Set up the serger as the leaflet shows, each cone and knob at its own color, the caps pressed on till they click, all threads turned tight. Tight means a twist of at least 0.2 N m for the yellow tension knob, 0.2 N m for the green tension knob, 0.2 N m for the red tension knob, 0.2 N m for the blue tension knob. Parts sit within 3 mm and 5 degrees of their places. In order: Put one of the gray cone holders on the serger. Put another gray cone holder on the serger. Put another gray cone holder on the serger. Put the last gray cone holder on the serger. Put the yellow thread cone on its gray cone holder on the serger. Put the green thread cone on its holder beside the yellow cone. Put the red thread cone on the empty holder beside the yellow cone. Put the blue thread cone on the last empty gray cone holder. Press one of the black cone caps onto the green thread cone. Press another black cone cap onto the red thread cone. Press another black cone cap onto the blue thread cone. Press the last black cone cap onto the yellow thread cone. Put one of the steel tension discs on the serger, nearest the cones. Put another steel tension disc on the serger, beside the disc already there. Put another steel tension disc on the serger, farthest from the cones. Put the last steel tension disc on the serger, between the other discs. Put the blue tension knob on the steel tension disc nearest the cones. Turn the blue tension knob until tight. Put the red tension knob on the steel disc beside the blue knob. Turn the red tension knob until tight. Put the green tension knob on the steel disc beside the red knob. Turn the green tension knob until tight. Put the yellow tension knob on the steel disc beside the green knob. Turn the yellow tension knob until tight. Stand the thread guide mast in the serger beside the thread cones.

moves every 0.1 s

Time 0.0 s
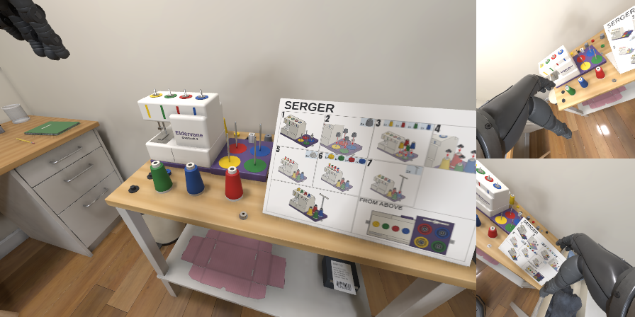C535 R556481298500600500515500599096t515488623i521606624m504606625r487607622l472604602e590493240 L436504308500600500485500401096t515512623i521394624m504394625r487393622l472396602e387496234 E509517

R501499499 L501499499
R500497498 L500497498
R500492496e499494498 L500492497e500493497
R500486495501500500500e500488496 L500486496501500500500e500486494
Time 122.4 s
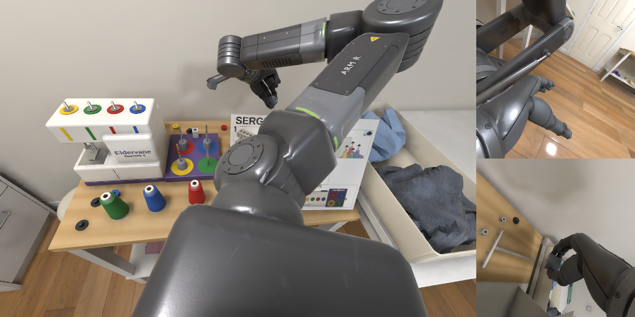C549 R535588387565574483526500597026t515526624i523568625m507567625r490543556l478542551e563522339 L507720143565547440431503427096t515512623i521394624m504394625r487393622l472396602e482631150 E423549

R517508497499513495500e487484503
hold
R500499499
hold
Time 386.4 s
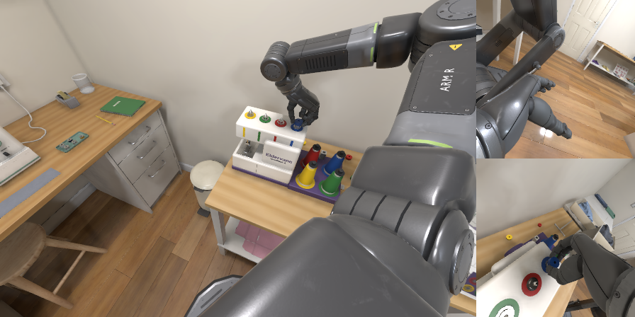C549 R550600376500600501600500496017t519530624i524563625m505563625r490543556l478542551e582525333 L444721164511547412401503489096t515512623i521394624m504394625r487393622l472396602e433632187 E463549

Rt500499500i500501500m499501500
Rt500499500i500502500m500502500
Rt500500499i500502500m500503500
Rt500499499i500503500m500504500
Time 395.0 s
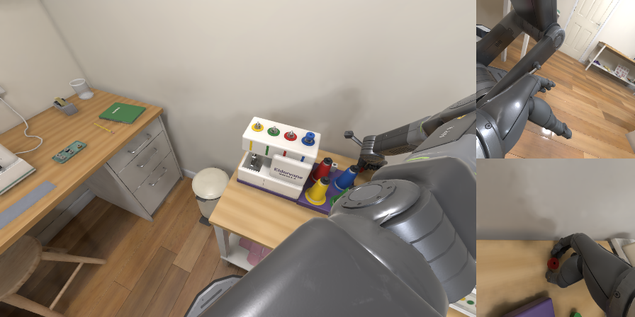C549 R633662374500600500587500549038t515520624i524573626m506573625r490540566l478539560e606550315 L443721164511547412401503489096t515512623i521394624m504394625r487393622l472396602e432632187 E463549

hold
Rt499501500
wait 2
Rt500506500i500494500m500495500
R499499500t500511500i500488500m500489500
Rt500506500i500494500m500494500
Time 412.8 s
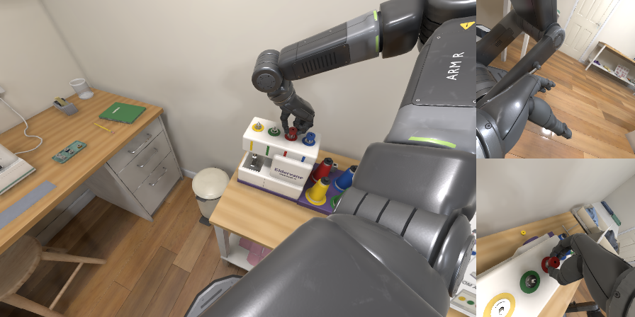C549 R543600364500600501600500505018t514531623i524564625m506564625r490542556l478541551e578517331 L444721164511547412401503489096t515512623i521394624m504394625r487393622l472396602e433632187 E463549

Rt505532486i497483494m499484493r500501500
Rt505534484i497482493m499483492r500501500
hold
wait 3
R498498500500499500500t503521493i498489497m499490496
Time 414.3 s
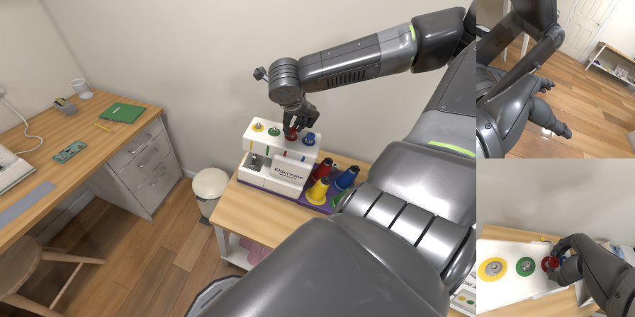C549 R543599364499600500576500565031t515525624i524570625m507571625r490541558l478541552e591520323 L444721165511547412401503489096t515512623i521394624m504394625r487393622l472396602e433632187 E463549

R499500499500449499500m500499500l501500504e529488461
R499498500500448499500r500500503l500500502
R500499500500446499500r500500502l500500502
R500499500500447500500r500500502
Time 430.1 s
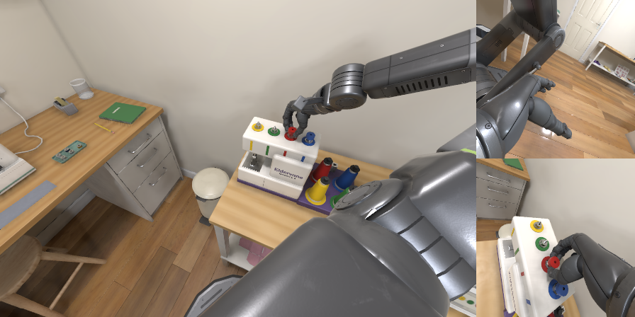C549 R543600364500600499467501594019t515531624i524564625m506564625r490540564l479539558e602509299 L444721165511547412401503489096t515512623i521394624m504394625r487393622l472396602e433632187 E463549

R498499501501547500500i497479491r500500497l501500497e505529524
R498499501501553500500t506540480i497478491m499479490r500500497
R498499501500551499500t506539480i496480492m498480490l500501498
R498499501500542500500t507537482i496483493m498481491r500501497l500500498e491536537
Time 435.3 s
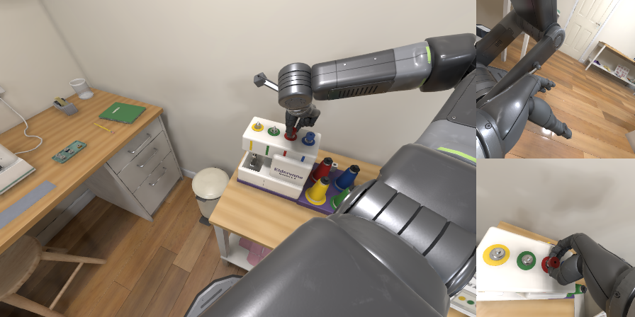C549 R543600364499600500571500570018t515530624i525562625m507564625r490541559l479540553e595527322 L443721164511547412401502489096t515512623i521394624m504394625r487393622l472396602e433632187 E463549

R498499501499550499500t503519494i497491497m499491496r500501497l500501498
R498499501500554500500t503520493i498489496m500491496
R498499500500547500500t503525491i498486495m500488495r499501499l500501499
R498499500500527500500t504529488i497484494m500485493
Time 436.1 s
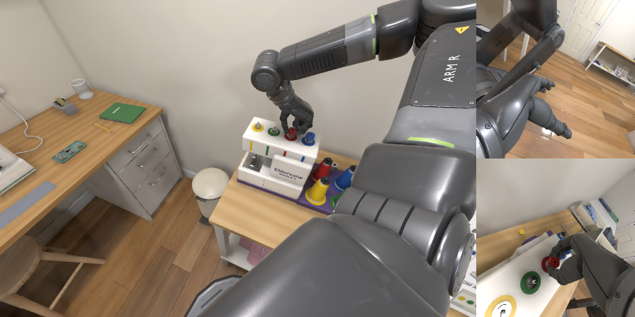C549 R543600365500600500600500502018t516531623i525562625m507564625r490543556l478542551e578518332 L444721164511547412401503489096t515512623i521394624m504394625r487393622l472396602e433632187 E463549

Rt503527489i496485495m498486494
R498499501500499500500t501511497i498494498m499494498
R498498500500498500500t500499500i500501500m501500500
R498498500500497500500m501501500
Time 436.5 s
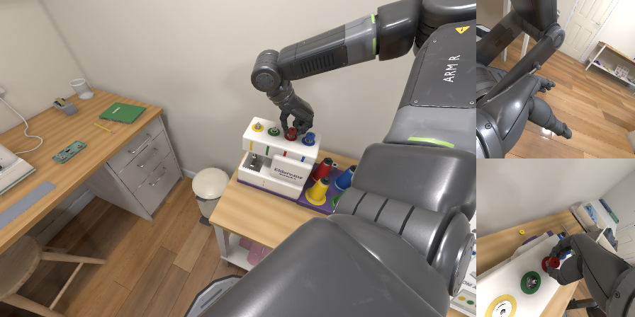C549 R543600365500600500600500503020t515530624i525564625m507565625r490544556l478542551e578518332 L444721164511547412401503489096t515512623i521394624m504394625r487393622l472396602e433632187 E463549

R498499500500495500500t500498500i500501500m501501500
R498499500500478500500t500498500i500501500m500502500
R499499500500459500500t500495500i500505500m500504500r500499501l500500501
R499499499500450500500i499505499m499504499r500498504l500499504
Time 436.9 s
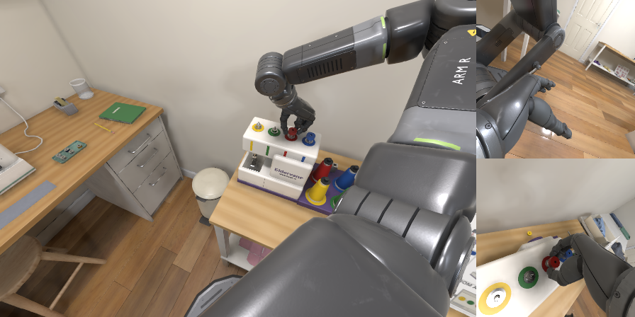C549 R543600364500600500595500530026t515527624i525567626m507569626r490543556l478542551e583519329 L444721164511547412401503489096t515512623i521394624m504394625r487393622l472396602e433632187 E463549

R500499499500451500500i499504500l500499503
R499500499500455500500i499501500m499501500r500498506l501498505e539518474
R499500500500458500500r500499504l500500503e530506471
R498500500501459499500r500500504l500500503e523488467
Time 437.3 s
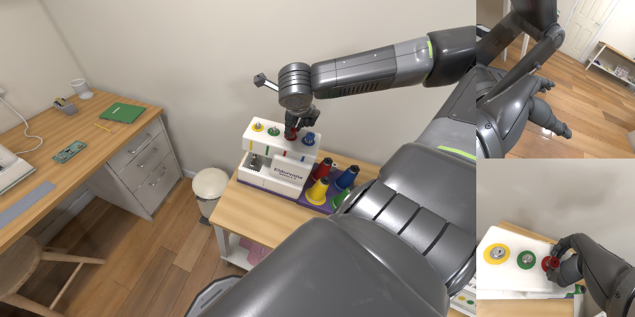C549 R543600364499600499560501580032t515524624i524570625m506571625r490541562l478540556e597525319 L443721164511547412401502489096t515512623i521394624m504394625r487393622l472396602e433632187 E463549

R498499500501456499500t500500501m500499500r500500502l500500502
R499499500500450500500r500500502
R501499500499448500500r500500502e508465457
R501499500500451500500r500500502l501500501
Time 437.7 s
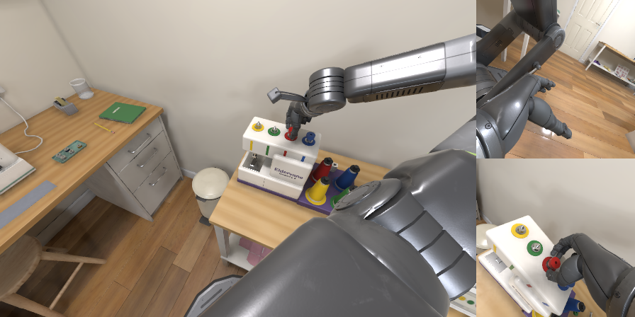C549 R543600364500600500499500600032t515523625i524570625m506570625r490541565l478540558e603515304 L443721165511547412401503489096t515512623i521394624m504394625r487393622l472396602e433632187 E463549

R501499500500455500500
R499499501500468501500
R499498502501484501500l500499501
R498499501500496500500
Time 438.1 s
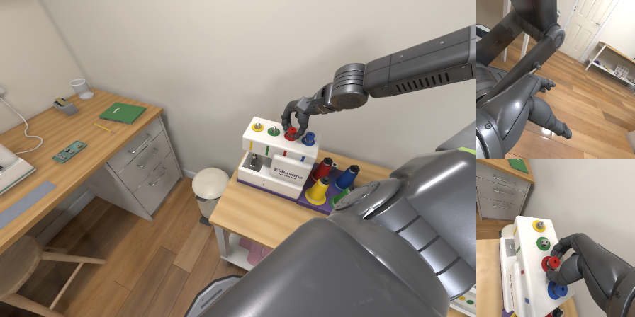C549 R543600364500600500456500590032t515524625i524570625m506570625r490541566l479540559e599506299 L443721165511547412401503489096t515512623i521394624m504394625r487393622l472396602e433632187 E463549

hold
hold
R498499501500501500500t500505500i500496500m500496500
R498499501500502500500t500506500i500495500m500495500
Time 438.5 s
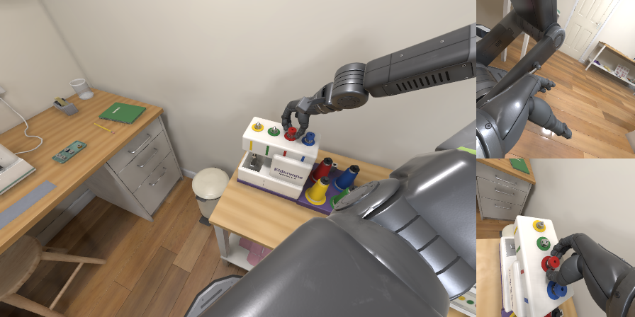C549 R543600364500600500456500590030t515525625i524569625m506569625r490541566l479539560e599505299 L443721165511547412401503489096t515512623i521394624m504394625r487393622l472396602e433632187 E463549

R498499501500503500500t500506500i500495500m500495500
R499499501500503500500t500505500i500495500m500495500
R498499501500503500500t500507498i499497499m500497499
R498500500500506500500t502524491i498490496m500490495r500500497l500501498
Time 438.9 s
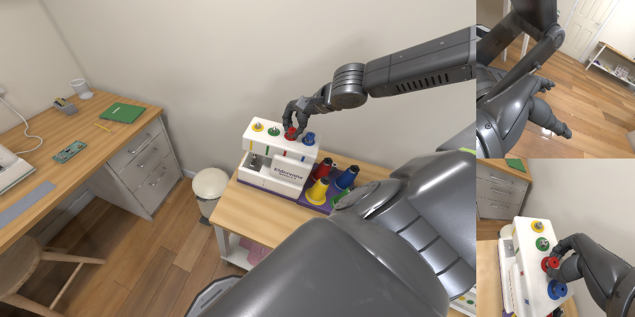C549 R543600365500600500459500591021t515528625i524565626m506565626r490541566l479539560e600507299 L443721165511547412401503489096t515512623i521394624m504394625r487393622l472396602e433632187 E463549

R498500500500520500500t504538482i497483493m499484491l501500497
R498499500500536500500t505541479i497481493m499482491r500500497l501500497e509524513
R498499501500549500500t506540479i497480493m499481491r500500497l501501497
R498499502500554499500l501500497
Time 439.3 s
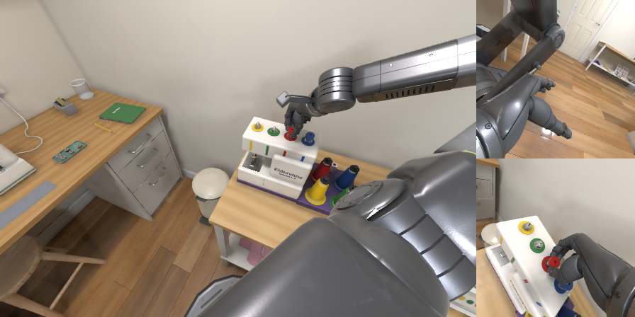C549 R543600364499600500499500600018t515532624i524564625m506564624r491541562l479539556e603515304 L443721165511547412401502489096t515512623i521394624m504394625r487393622l472396602e432632188 E463549

R498499502500550499500t506538480r500500497l500500498e492537541
R498499502500542499500t505536482i497483493m500483492r499500497l500500498
R499499501500536499500t505533485i497485494m500485493l500500498e488527531
R500498501500536500500t505529487i497487495m499486494r500501497l500501498e479505527
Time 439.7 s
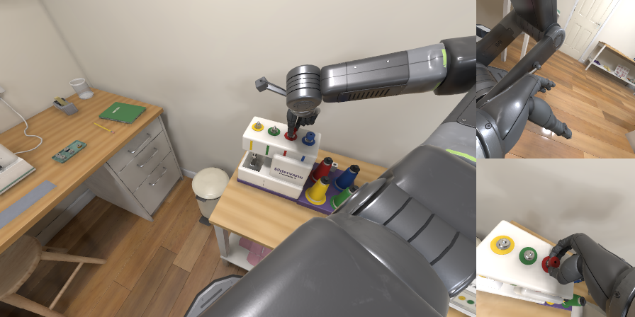C549 R543600364500600500556500583018t514531624i525563625m507564624r490540559l479540553e600529319 L443721165511547412401502489096t515512623i521394624m504394625r487393622l472396602e433632187 E463549

R499499501500540500500t505527489i497488496m499487495l500501498e464477525
R498499501500545499500t504527489i497489496m499488495r500501498
R498499501500550499500r499501499l500501499
R498499501499552500500t504528489i498488496
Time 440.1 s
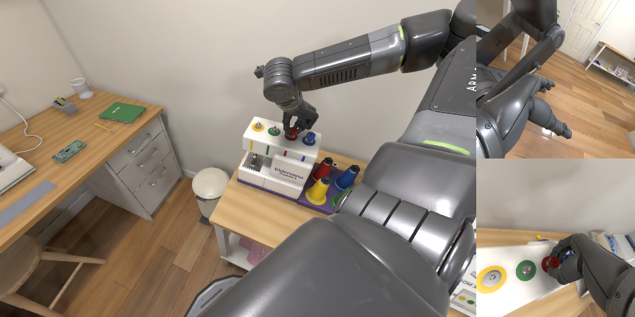C549 R543600365500600501592500539018t515531624i523564625m506564625r490542557l478541551e586521328 L444721165511547412401503489096t515512623i521394624m504394625r487393622l472396602e433632187 E463549

R499499501499537500500t504531486i498485495m500486494r500502499
R499499501499517500500t505533485i498484494m500485493
R499499500
Rt505533485
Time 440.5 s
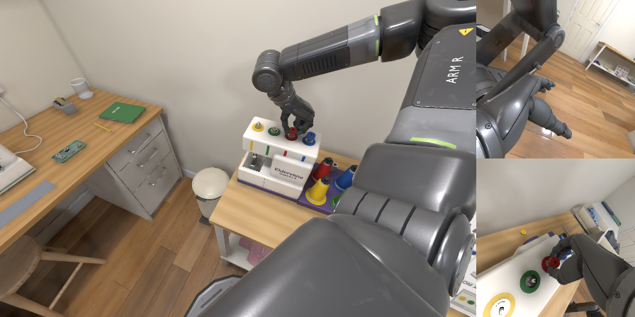C549 R543600364500600500600500506018t515531624i524564625m506564625r490543556l478541551e579519331 L444721164511547412401503489096t515512623i521394624m504394625r487393622l472396602e433632186 E463549

hold
Rt502519494i498491498m499491497
R498498500500498500500t500502500i500499500m500499500
Rt500499500i500501500m500501500
R498499500500497500500t500499500i500501500m501501500
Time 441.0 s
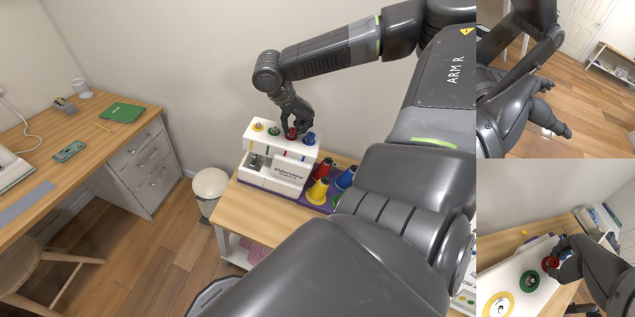C549 R543600364500600500600500508021t515529624i525565625m506565625r490543556l478541551e579519331 L444721164511547412401503489096t515512623i521394624m504394625r487393622l472396602e433632186 E463549

R498499500500488500500t500499499i500502499m500502499
R499499500500469500500t500498500i500502500m500502500
R499499500500455500500t500494500i500505500m500505500r500499502l500499502
R500499499500452500500t500495500i499504500m500505500r500498506l501498505
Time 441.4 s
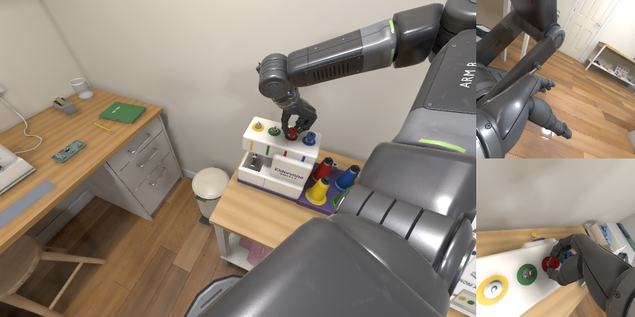C549 R543600364500600500591500541027t515526624i525568625m506569625r490543556l478541551e587521327 L444721164511547412401503489096t515512623i521394624m504394625r487393622l472396602e433632186 E463549

R499500499500455500500t500497500i499502500m500502500r500499504l500499504e538518476
R498500500500455500500r500497504e528496470
R498500500500454499500r500498504l500500502e521478464
R499498500501452499500
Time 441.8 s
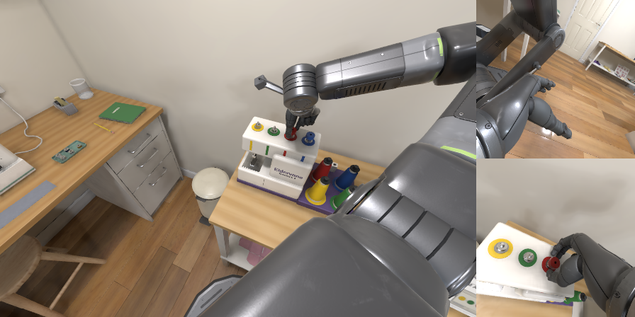C549 R542600364500600500549500587032t515523624i524570625m506571625r490540562l478540556e598521316 L443721164511547412401502489096t515512623i521394624m504394625r487393622l472396602e433632187 E463549

R500499499500449500500e515470455
R501499499500447500500r500500502l500500502
R501500500499449500500
R500500501500455500500r500501501e488468481
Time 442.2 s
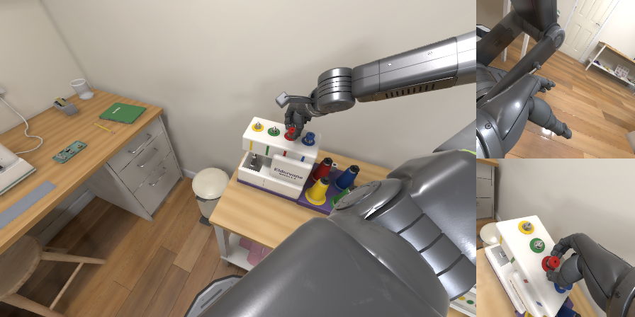C549 R543600364500600499482501598032t515523624i524570625m506571625r490539565l478540558e602511302 L443721165511547412401503489096t515512623i521394624m504394625r487393622l472396602e433632188 E463549

R499498502500471501500l501499501
hold
hold
hold
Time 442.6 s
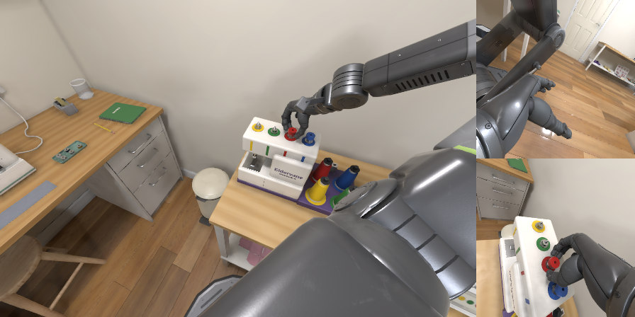C549 R543600364500600499458500591032t515523624i524570625m506571625r490540566l479539559e598504299 L444721165511547412401503489096t515512623i521394624m504394625r487393622l472396602e433632188 E463549

Ri500501500
R499500501501501500500t500504500i500495500m500496500
R499500501501502500500i500491500
R498500501500503500500t500504500i500496500m500496500
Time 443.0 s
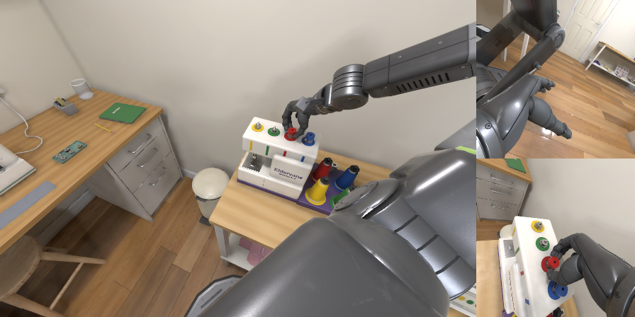C549 R543600365499600500459499591026t515526624i524566625m506568625r490540566l479539559e599505299 L443721165511547412401503489096t515512623i521394624m504394625r487393622l472396602e433632188 E463549

R498499501499503499500t500503500i500499500m500496500
R498499500500503499500t500503500i500501500m500496500
R499499500500506500500t500499500m500498500
R499500499500522500500t501515496i499492498m500494497r500500499l500500499
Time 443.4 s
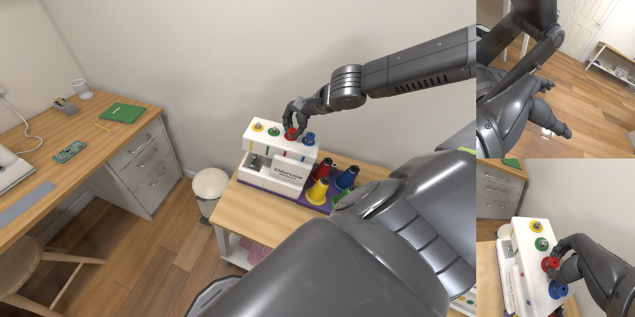C549 R543600365500600500464500593023t515527624i524566625m506565626r490540566l479539559e600506299 L443721165511547412401503489096t515512623i521394624m504394625r487393622l472396602e433632188 E463549

R498500500499540500500t504531488i498484495m499486493r500500497l500500498
R497499501500552500500t506540480i497478492m499480490l501500497e503532530
R498499501501555500500t506538481r500500497
R498499501501551499500t507539480i496479492m499480491r500500497l501501497e489535543
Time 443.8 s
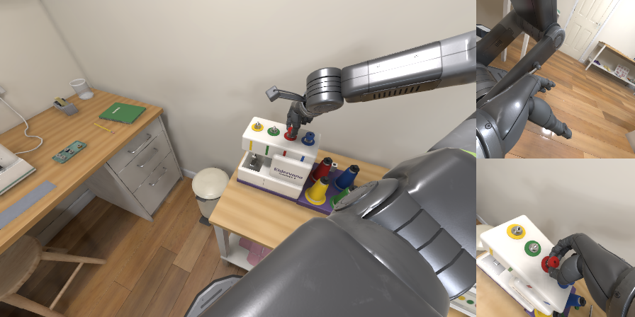C549 R543600364499600500524500597017t513531623i526563625m506563624r490540563l479539556e601518309 L443721165511547412401502489096t515512623i521394624m504394625r487393622l472396602e432632187 E463549

R498498501500546499500e485531540
R499498502499543499500t508537482i495481492m499481491r500500497l500500498e478516535
R499499502500546500500t508533485i495483494m501484493r500500497l500500498e467496532
R499499501500549500500t507528489i496486495m502488495l500500498
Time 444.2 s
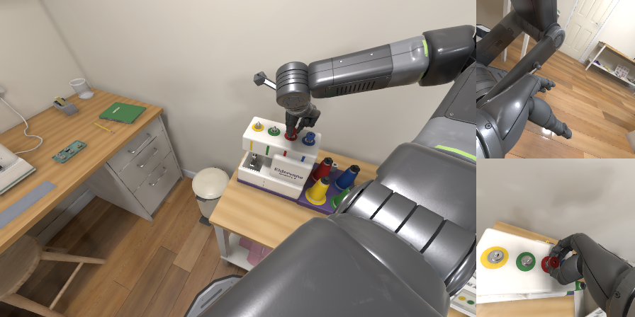C549 R543600364500600500575501566017t514530624i525563625m504562624r491540559l479539554e594525323 L443721164511547412401503489096t515512623i521394624m504394625r487393622l472396602e433632187 E463549

R498499501500553499500t506525491i497487496m501491496r499501498l500501498
R498499502500553500500t504522492i497488496m500492496
R498499502500537500500t503519494i497490497m500493497l500501499
R499499502500518500500r500501499l500501499
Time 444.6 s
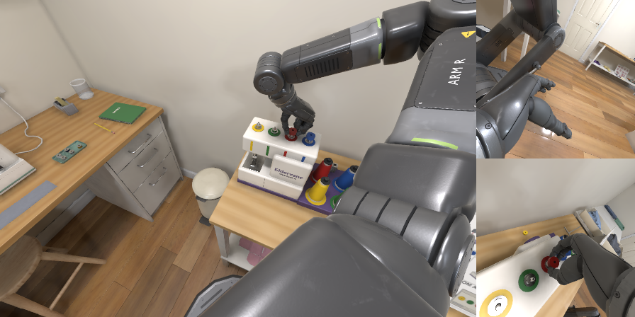C549 R543600364500600500600500507018t514530624i524564625m506563625r490541557l479540552e580520331 L444721165511547412401503489096t515512623i521394624m504394625r487393622l472396602e433632188 E463549

R499499501t505522492i498488496m500491496
Rt505525490i498486495m500489495r500501499l500501499
Rt506529489i497484495m500488495r500501499
Rt503516495i498491497m500493497
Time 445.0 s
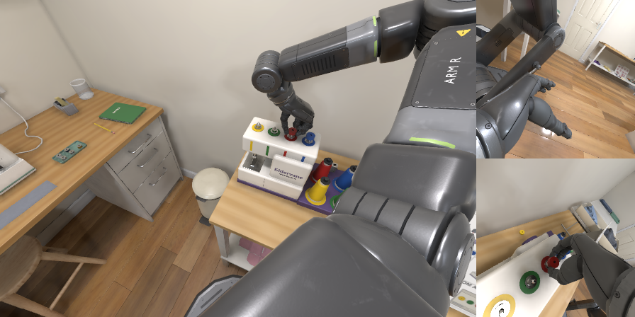C549 R543600364500600500600500503018t514530624i524564625m506563625r490542556l478542551e579519332 L444721165511547412401503489096t515512623i521394624m504394625r487393622l472396602e433632188 E463549

R498499502500498500500t500501500i500499500m500499500r500500501l500499500
R498499502500497500500t500499500i500501500m500501500r500499501
R498499501500497500500t500498500i500502500m500502500
R498499501500488500500t500498500i500502500m500502500
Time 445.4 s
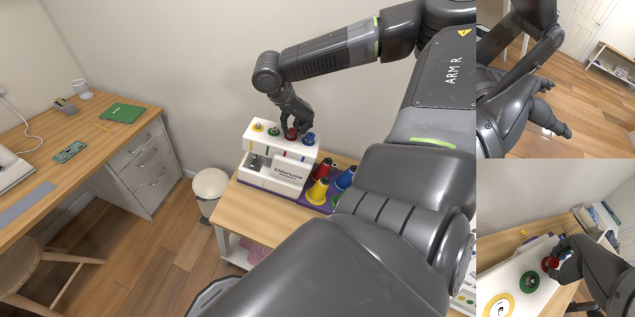C549 R543600365500600500600500506022t514528624i524566626m506565625r490541557l478541551e579519332 L444721165511547412401503489096t515512623i521394624m504394625r487393622l472396602e433632188 E463549

R499500501499467500500t500498500i500502500m500502500
R499499500500452500500t500496500i500504500m500505500r500500502l501499502
R499499499500452500500t501496500r500500504l501499505
R499499499500457500500m501503500r500499503
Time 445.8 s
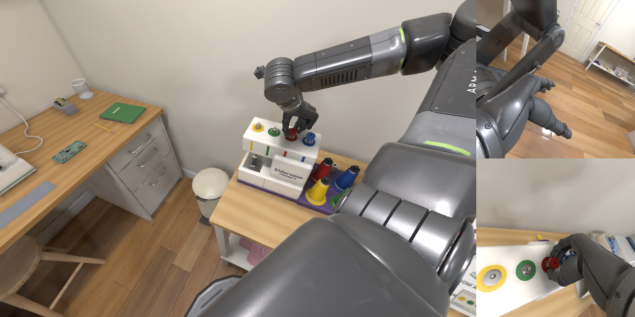C549 R543600365500600500584500555030t514524624i524569626m506570625r490541559l479540553e590524326 L444721164511547412401503489096t515512623i521394624m504394625r487393622l472396602e433632188 E463549

R499500499500460500500t501499500r500499506e534516474
R498500500500460500500l500500503e528499469
R498499500501461499500r500500504
R499499500500459499500
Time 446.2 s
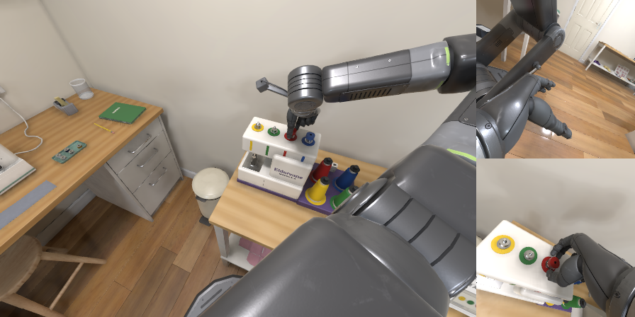C549 R543600364500600500543500590032t515523624i524570626m507570625r490540565l478540557e601525315 L443721164511547412401503489096t515512623i521394624m504394625r487393622l472396602e433632187 E463549

R500499499500452500500r500500501l500500502e509462457
R501499500500448500500
R501499500500454500500
R500499501500463500500
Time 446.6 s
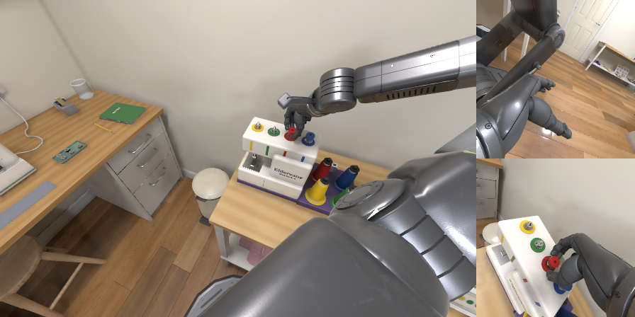C549 R543600364500600500480500598032t515523624i524570626m507570625r490540566l478540559e603513301 L443721165511547412401503489096t515512623i521394624m504394625r487393622l472396602e433632188 E463549

R499500501499467500500
R499499501500475500500e476469498
hold
R498498501501496501500
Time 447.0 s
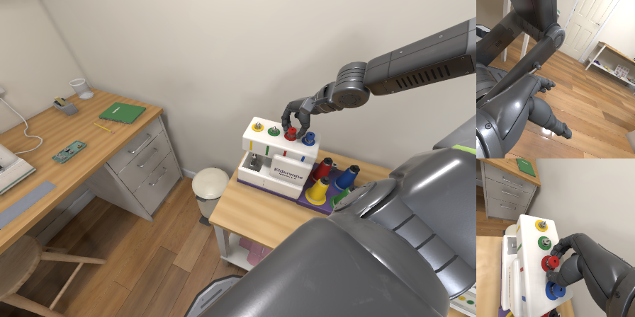C549 R544600364501600500449500586032t515523624i524570626m507570625r490540566l478540559e596502299 L444721165511547412401503489096t515512623i521394624m504394625r487393622l472396602e433632187 E463549

hold
hold
hold
R498499501500501500500t500503500i499495500m500497500
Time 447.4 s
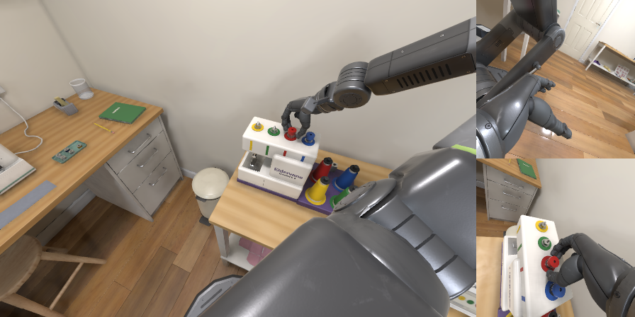C549 R543600364500600500448500586032t515523624i524570626m507570625r490540566l478540559e596502299 L443721165511547412401502489096t515512623i521394624m504394625r487393622l472396602e433632187 E463549

R497499501500502500500t500504500i499494500m500495500
R497499500500503500500t500504500i500494500m500495500
R498499500500503500500t500504500i500495499m500495500
R499499500500503499500t500504500i500498499m500495500
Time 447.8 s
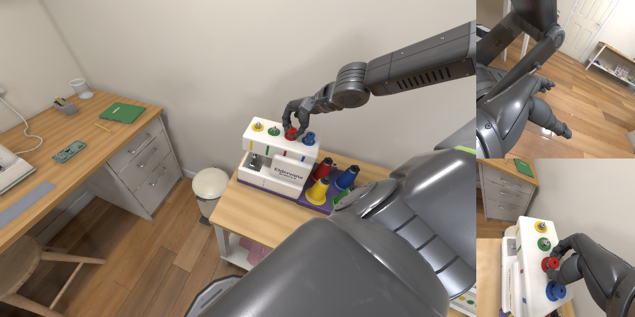C549 R543600365499600500451499587023t515527624i524564626m507565625r490540566l478540559e598504299 L443721165511547412401503489096t515512623i521394624m504394625r487393622l472396602e433632187 E463549

R499500500499505499500t500501500i500498500m500499500
R498501499499517499500t501516495i498490497m499492496r500500499l501500499
R498500499500531500500t503530488i497482494m499485493r500500497l501500497
R498499500501542500500t505533486i497481493m499483492
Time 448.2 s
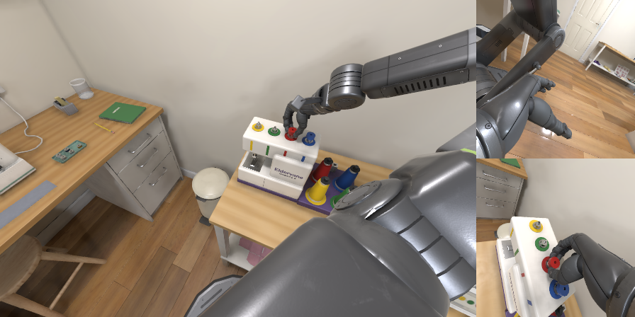C549 R543600364500600499471501596019t513530624i524563625m506565625r490540564l479540558e602510300 L444721165511547412401503489096t515512623i521394624m504394625r487393622l472396602e433632187 E463549

R498499501501550500500t507535484i497479492m499481491r500500497
R498499501500552500500t506530487i497482493m499483492r500500497l500500498e496534538
R498499501500546500500t506533485i496481492l500500498
R498499501500539499500t507533485m500483492r500500497l500501498
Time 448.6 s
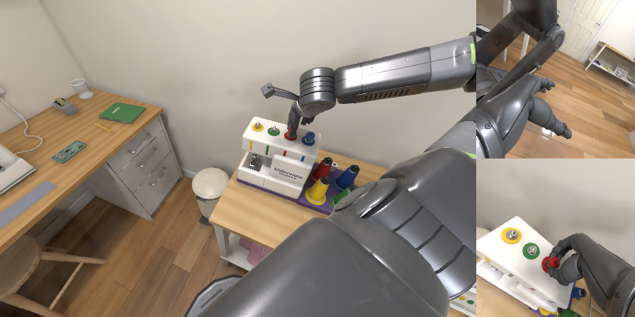C549 R543600364499600500534500594018t513530624i524562625m506564625r491540561l479540555e602523312 L443721165511547412401503489096t515512623i521394624m504394625r487393622l472396602e433632187 E463549

R498499501500535499500t507531487i497483494m500484493r500500497l501501498e490533532
R499499500500533500500t508528488i497484494m499485493l500501498
R499499500499530500500t508526490i497485495m499486494r499501498l500501498
R499499500499528500500t507524491i497487495m499487494l500501498
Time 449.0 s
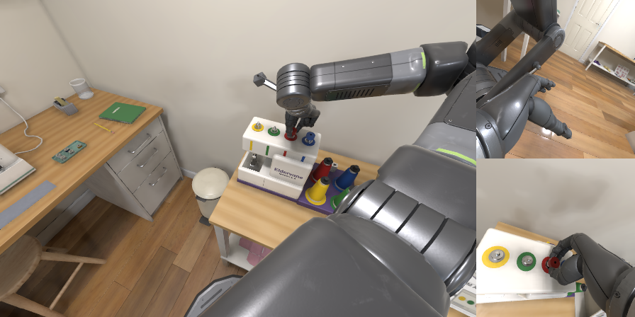C549 R543600364499600500572500570018t513530624i524562625m506564625r490540558l479541553e597531323 L443721164511547412401503489096t515512623i521394624m504394625r487393622l472396602e433632187 E463549

R498499500499528499500t507523492m500489495
R499499500500528500500t507522492i498488496r500501499
R499499499500526500500l500500499
R499499499500516500500t508523492i498488496m499487494r500502499
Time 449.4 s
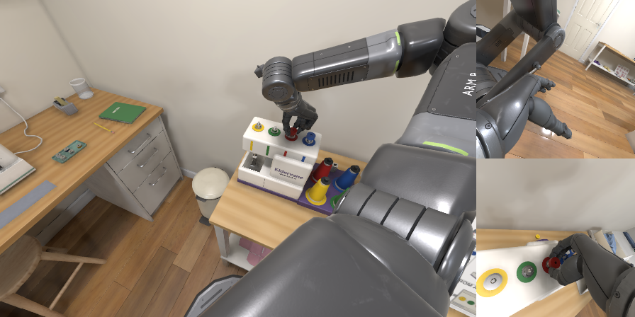C549 R543600365500600500592500540018t512530623i524562625m507565625r490541557l478542551e588524328 L444721164511547412401503489096t515512623i521394624m504394625r487393622l472396602e433632187 E463549

Rt509526490i497486495m499485493
Rt510528489i497485495m499484493
hold
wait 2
Rt511527490i496487495
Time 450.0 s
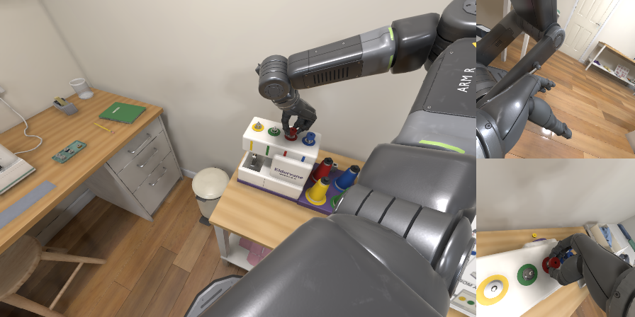C549 R543600365500600500594500535018t512530623i525561625m507565625r490543556l478542551e586523329 L444721164511547412401503489096t515512623i521394624m504394625r487393622l472396602e433632187 E463549

Rt511526490m498485493
Rt511525491
hold
R499499498499501500500
